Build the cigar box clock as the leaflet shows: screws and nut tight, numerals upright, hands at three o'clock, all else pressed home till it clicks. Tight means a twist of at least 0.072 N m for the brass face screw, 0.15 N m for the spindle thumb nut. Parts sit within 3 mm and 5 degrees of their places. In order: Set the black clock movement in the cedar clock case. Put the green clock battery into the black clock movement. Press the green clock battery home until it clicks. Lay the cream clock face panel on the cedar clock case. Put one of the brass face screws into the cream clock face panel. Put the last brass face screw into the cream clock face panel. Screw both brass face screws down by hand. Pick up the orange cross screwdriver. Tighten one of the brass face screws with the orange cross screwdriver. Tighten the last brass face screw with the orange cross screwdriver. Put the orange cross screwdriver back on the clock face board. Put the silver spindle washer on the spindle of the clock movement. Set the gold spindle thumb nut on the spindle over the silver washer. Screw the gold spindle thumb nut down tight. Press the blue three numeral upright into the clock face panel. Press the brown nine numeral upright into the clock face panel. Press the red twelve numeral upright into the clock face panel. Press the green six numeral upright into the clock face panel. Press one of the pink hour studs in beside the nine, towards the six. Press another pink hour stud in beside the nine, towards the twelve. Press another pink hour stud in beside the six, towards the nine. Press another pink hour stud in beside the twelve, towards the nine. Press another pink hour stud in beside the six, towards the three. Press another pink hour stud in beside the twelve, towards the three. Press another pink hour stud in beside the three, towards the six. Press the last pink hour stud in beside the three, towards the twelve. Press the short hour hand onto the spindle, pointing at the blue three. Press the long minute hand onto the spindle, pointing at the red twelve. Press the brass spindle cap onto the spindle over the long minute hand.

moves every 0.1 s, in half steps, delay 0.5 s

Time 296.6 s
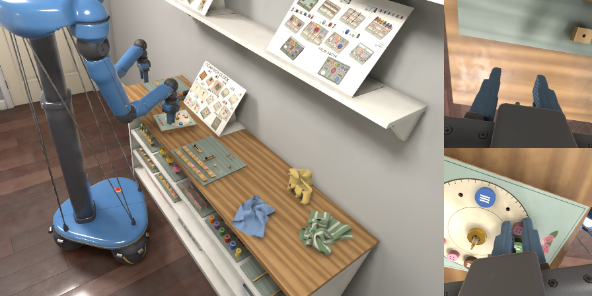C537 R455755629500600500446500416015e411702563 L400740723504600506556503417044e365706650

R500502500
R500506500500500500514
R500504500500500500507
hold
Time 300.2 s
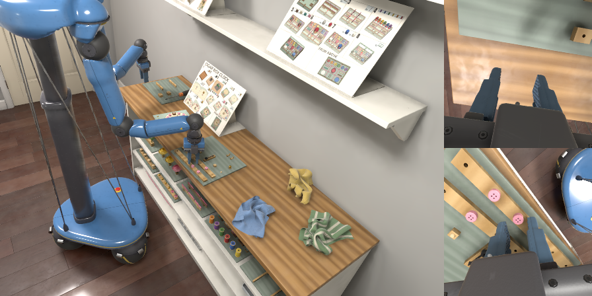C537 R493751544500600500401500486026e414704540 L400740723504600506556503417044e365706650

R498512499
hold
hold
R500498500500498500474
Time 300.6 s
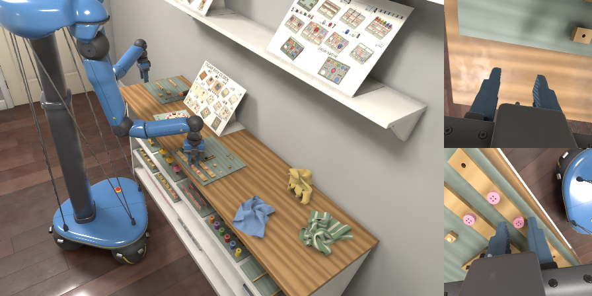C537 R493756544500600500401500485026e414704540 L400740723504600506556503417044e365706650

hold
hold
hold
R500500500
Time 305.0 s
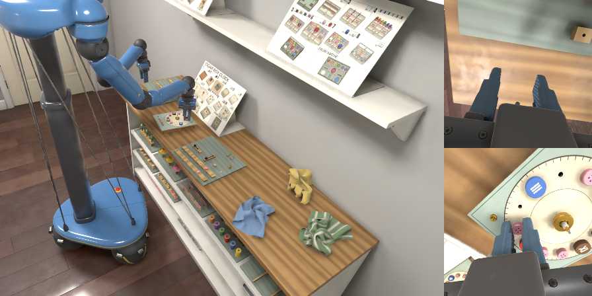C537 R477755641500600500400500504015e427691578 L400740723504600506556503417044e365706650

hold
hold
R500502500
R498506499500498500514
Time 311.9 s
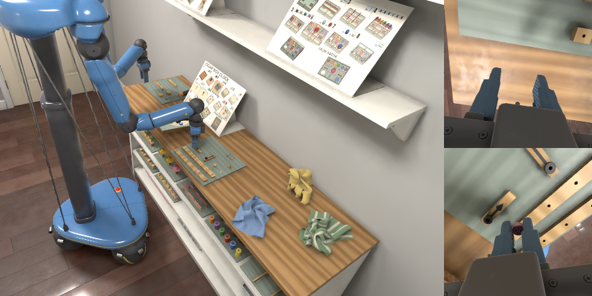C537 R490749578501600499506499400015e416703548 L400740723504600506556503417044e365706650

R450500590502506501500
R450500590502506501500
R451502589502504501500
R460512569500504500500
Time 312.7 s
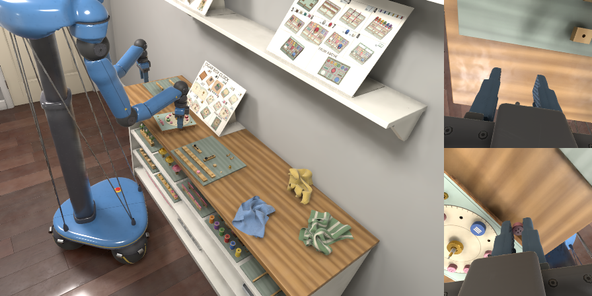C537 R467749619500600500498500400015e414702561 L400740723504600506556503417044e365706650

hold
R500500500
R499504502
R499512502500502500500
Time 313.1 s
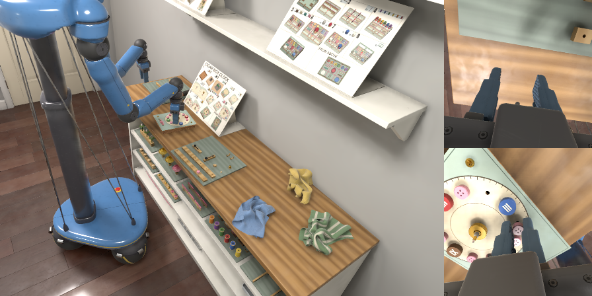C537 R462752627500600499496499400015e414701564 L400740723504600506556503417044e365706650

R500516500
R501518498
R500512500
R500508500
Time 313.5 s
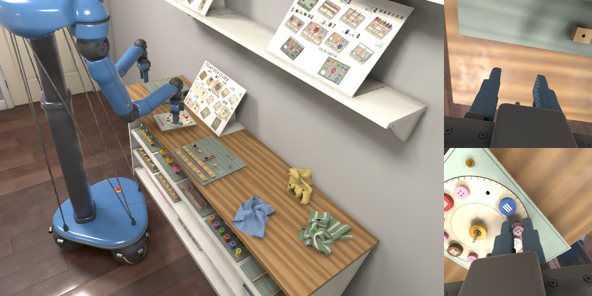C537 R462753627500600500496500400015e414701564 L400740723504600506556503417044e365706650

R500504500
R500496500
R500492500
R500490500
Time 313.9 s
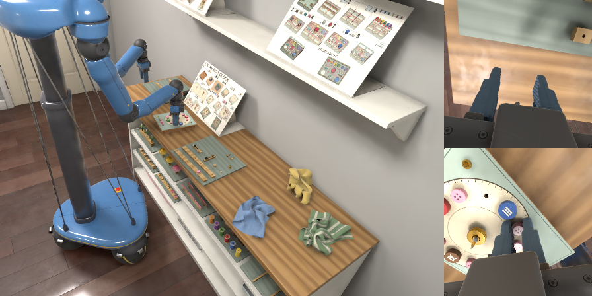C537 R462755627500600500495500400015e414701564 L399740723504600506556503417044e365705650

hold
R498496499
hold
hold
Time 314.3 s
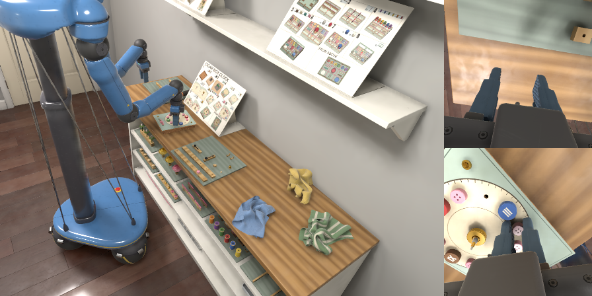C537 R462755627500600500495500400015e414701564 L400740723504600506556503417044e365706650

hold
R500502500
R500506500502500501515
R500504500502500501507
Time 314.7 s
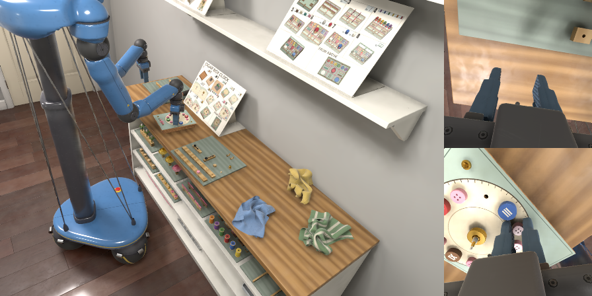C537 R462754627500600499495499400015e414701564 L400740723504600506556503417044e365706650

hold
hold
hold
hold
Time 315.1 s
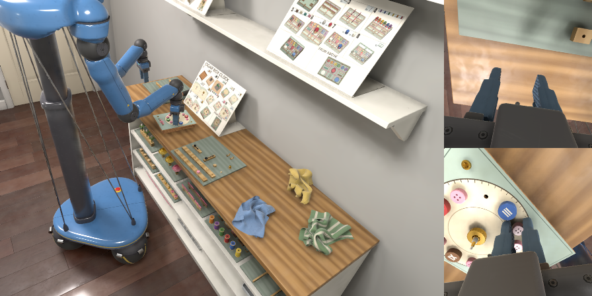C537 R462755627500600500495500400015e414701563 L400740723504600506556503417044e365705650

R501496498
R504482489500494500500
R510470474500486500504
R522478446500476500500
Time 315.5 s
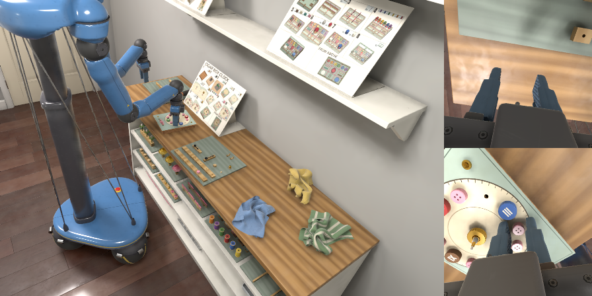C537 R462755627500600500495500400022e414701563 L400740723504600506556503417044e365705650

R533492421498468499500
R538500407498466499500
R538500405500466500500
R538500405500464500500
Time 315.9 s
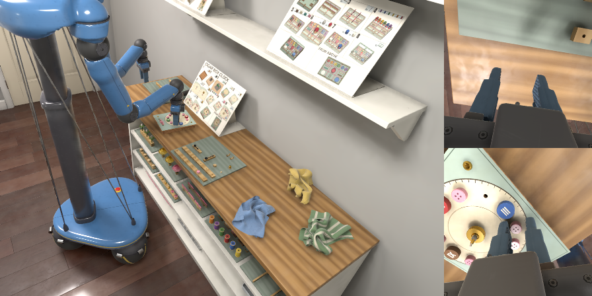C537 R464751623500600501503501400022e414701562 L400740723504600506556503417044e365705650

R538500405498464499500
R538500405498466499500
R538500405498466499500
R538500405498464499500
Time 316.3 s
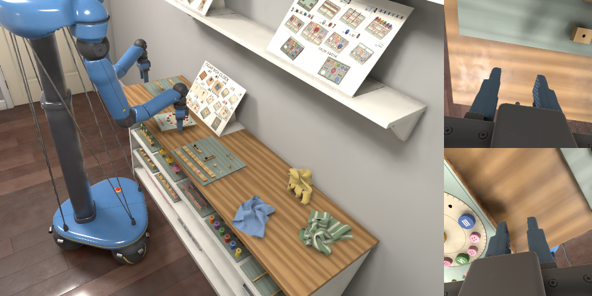C537 R471750605500600501526501403026e412704553 L400740723504600506556503417044e365706650

R539500404498464499500
R541500404498466499500
R540500406498466499500
R540500406498466499500
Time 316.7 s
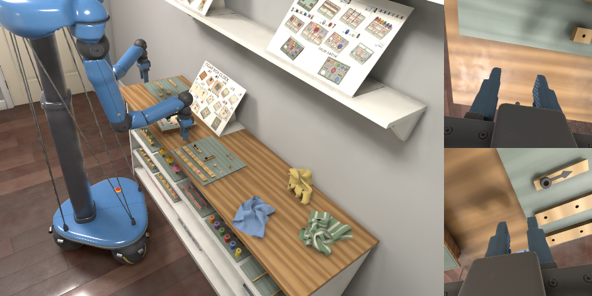C537 R481750582500600500554501416026e411705547 L400740723504600506556503417044e365706650

R540500406498464499500
R540500406500464500500
R538500407500466500500
R533502421498470499500
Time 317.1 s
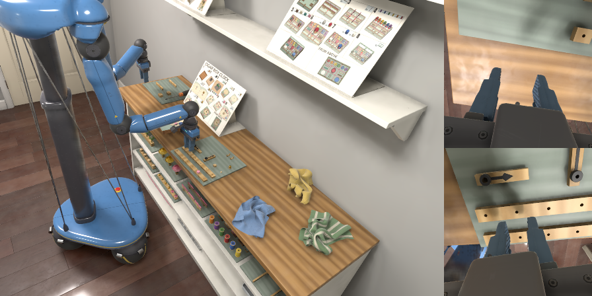C537 R490750561500600500574500433026e412705543 L400740723504600506556503417044e365706650

R526506439498476499500
R514504467498486499500
hold
hold
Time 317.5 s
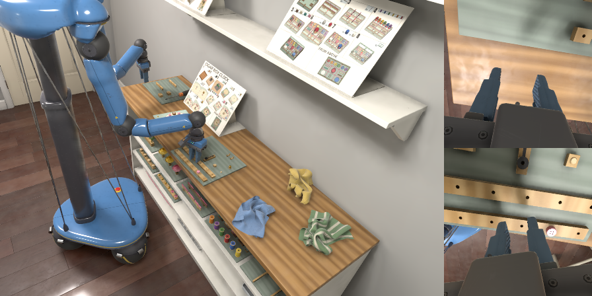C537 R498751541499600501589501455026e418703540 L400740723504600506556503417044e365705650

hold
R502516501
R502530501501500498500
R500530500
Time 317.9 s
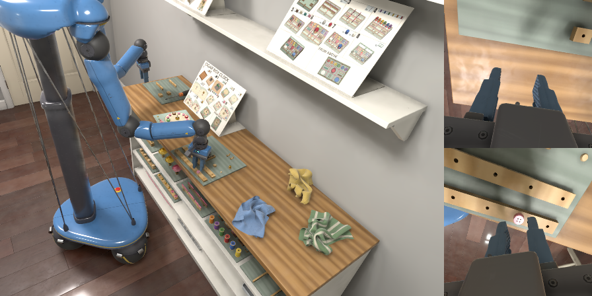C537 R501751534500600500593500463026e422702538 L400740723504600506556503417044e365706650

R500522500
R500512500
hold
hold
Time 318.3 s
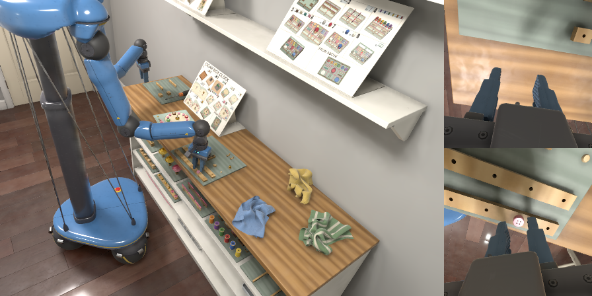C537 R501755535500600500593500463026e421703538 L400740723504600506556503417044e365706650

R500500500500500500474
hold
hold
hold
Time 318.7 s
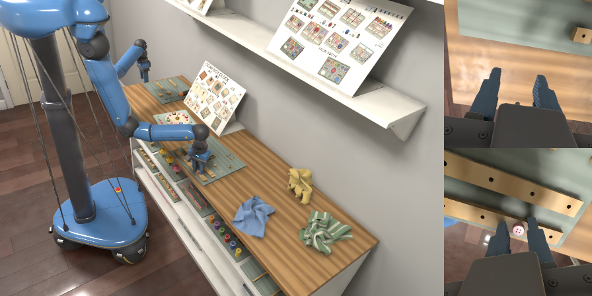C537 R501758535500600500593500463026e421703538 L400740723504600506556503417044e365705650

hold
hold
R500494500
R500472500
R497452508500502500500
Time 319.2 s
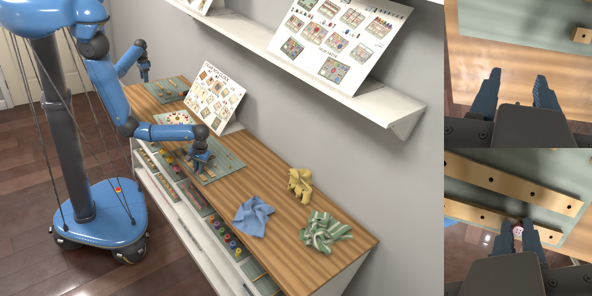C537 R501758535500600500593500463015e421703538 L400740723504600506556503417044e365706650

R488456545500504500500
R478474584500506500500
R471488602499506502500
R470498606499506502500
R472500607502506501500
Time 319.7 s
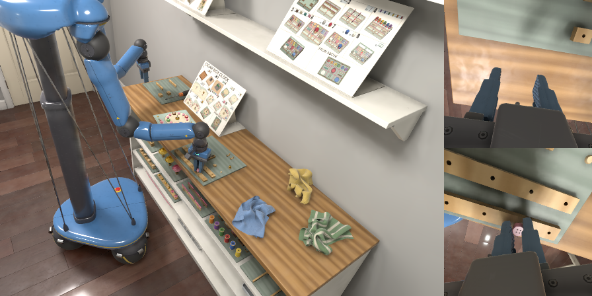C537 R501752535501600500593499463015e421703538 L400740723504600506556503417044e365705650

R473502605
R473502605502504501500
R472500607502506501500
R472500607502506501500
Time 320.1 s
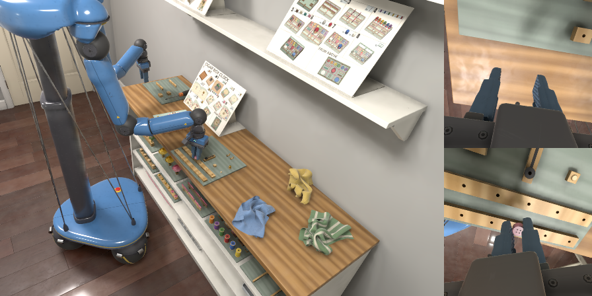C537 R495749556500600499591499458015e417704543 L399740723504600506556503417044e365706650

R472500607502506501500
R472500607502506501500
R472500607502504501500
R473502605500504500500
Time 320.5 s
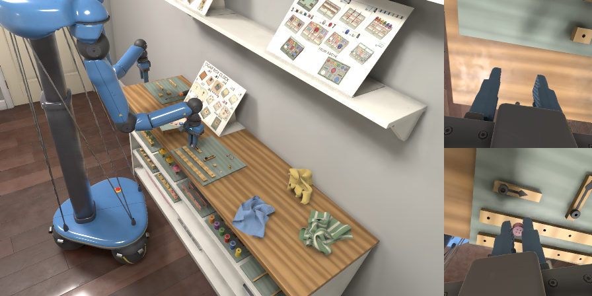C537 R489749579500600500589500455015e417703548 L400740723504600506556503417044e365706650

R475500606500506500500
R474500608502506501500
R473502603502504501500
R479510582502504501500
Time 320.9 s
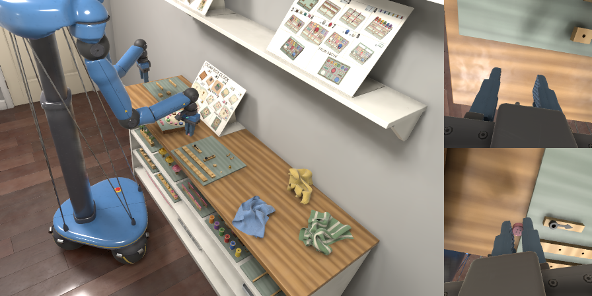C537 R483749603500600500587500451015e419702556 L400740723504600506556503417044e365706650

R487518555
R493514525
R497504508
R500500500
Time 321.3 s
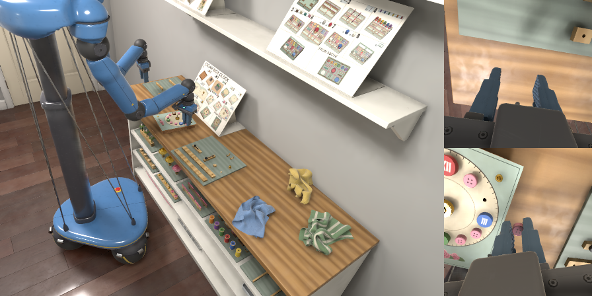C537 R476750629500600499585500448015e423697568 L400740723504600506556503417044e365706650

hold
hold
R500508500
R501516498
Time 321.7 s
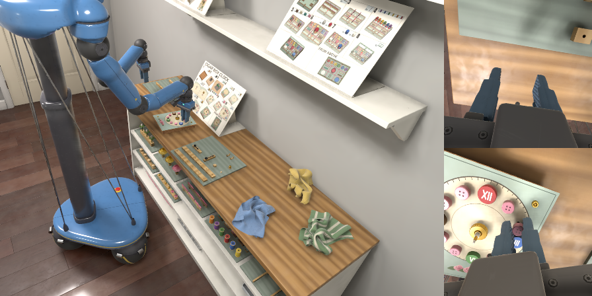C537 R475752634500600500585500447015e424695572 L400740723504600506556503417044e365706650

R501518498
R499514497
R499510497
R499506497
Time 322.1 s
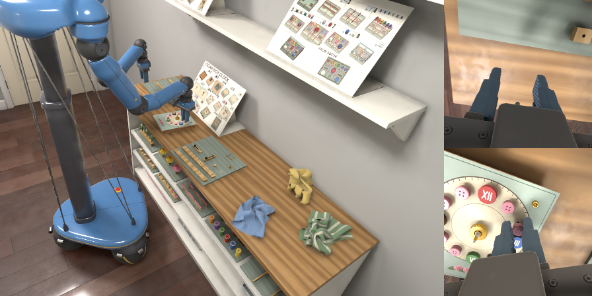C537 R475754634500600500585500447015e424695572 L400740723504600506556503417044e365706650

R499500497
R499492497
R500490500
R500492500
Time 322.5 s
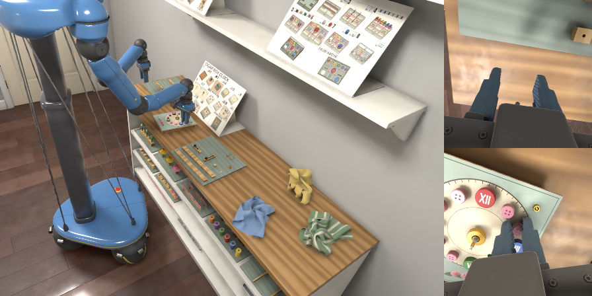C537 R475755634500600501585500447015e424695572 L399740723504600506556503417044e365705650

hold
hold
hold
R500502500
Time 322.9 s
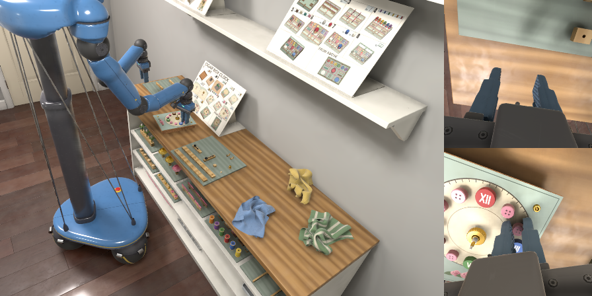C537 R475754634500600500585500447015e424695572 L400740723504600506556503417044e365706650

R500506500500502500514
R500504500500502500507
hold
hold
hold
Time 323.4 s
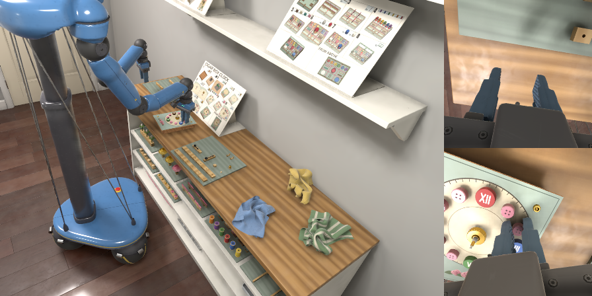C537 R475754634500600500585500447015e424695572 L400740723504600506556503417044e365706650

hold
R500496500500498500500
R500482494500490500500
R504470484500482500500
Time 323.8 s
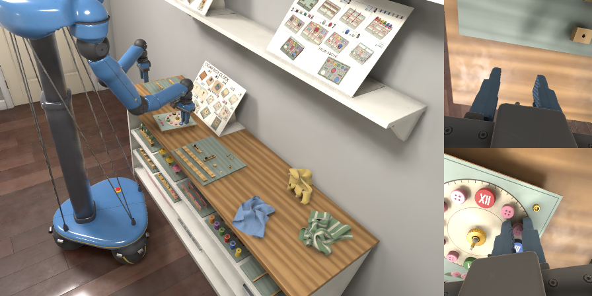C537 R475755634500600500584500446029e424695572 L400740723504600506556503417044e365705650

R512478468500472500500
R517492453500466500505
R520500445500464500500
R520500445500462500500
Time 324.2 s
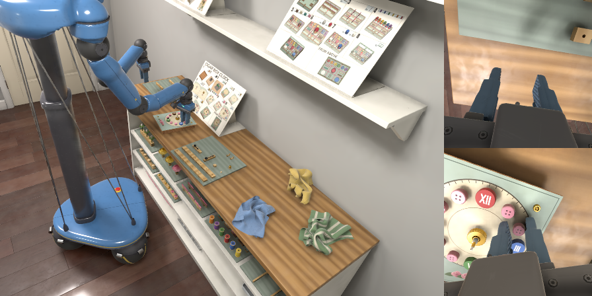C537 R475754634500600500585500448022e424696572 L400740723504600506556503417044e365706650

R520500445500462500500
R520500444498462499497
R520500444498462499500
R520500445500462500500
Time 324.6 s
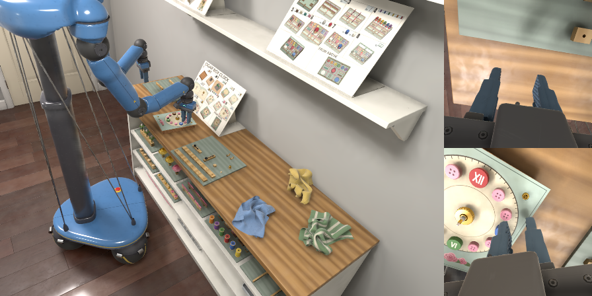C537 R478750626500600500595500468022e423698567 L400740723504600506556503417044e365706650

R520500445500462500500
R520500444498462499500
R520500444498462499500
R520500445500464500500
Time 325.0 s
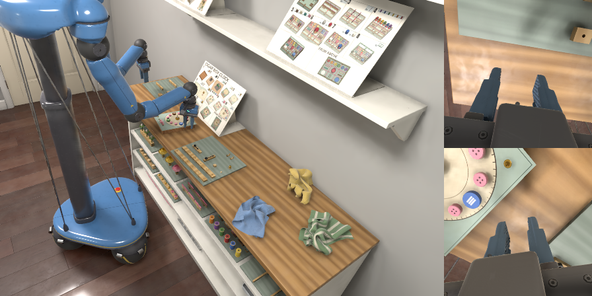C537 R482750613500600500600500497027e422700561 L400740723504600506556503417044e365705650

R522498446500464500500
R520500445500462500500
R518504451498464499500
R514506461498470499500
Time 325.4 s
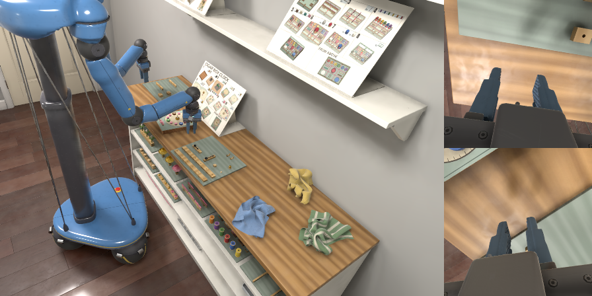C537 R487751601500600500596500526024e421701556 L400740723504600506556503417044e365706650

R508504477500482500500
hold
hold
hold
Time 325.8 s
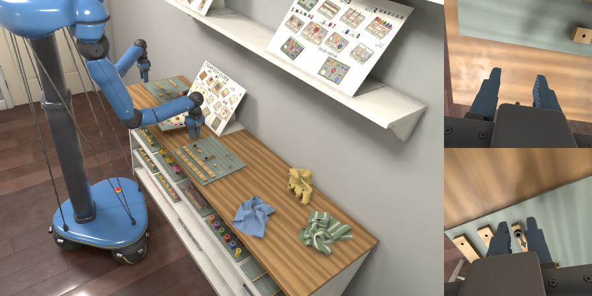C537 R491751589500600500585500553024e421702552 L400740723504600506556503417044e365706650

R500514500
R498528499498500499500
R498530499
R500522500
